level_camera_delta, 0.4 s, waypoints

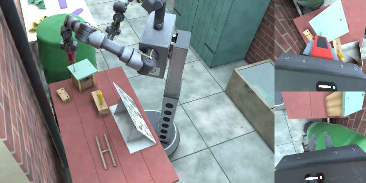R -178 1317 1667, -39 88 -28, -71 -48 -52, 27. L -414 1241 1394, 1 100 -1, 99 -1 -15, 42. Base. Camera 1576, 3 75 66, 100 -4 0

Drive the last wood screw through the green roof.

R500500500500500500500 L500477501500499501490 B500500500
